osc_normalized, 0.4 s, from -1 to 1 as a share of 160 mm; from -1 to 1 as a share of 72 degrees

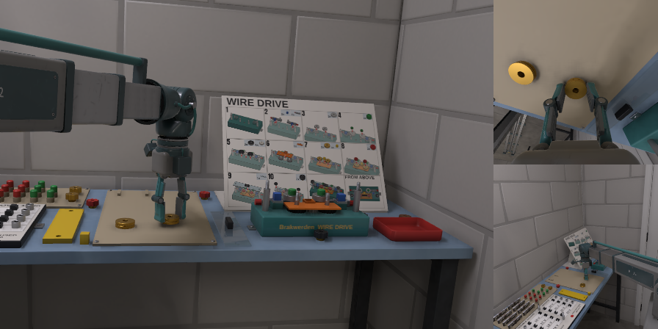R 614 -363 24, 0 0 -100, 50 -87 0, 37. Base. Camera -416 -306 331, 96 -20 -19, -19 -98 6

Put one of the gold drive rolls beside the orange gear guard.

[-0.028, -0.286, 0.371, 0.000, 0.000, 0.000, 0.34, 0.000, 0.000, 0.000]
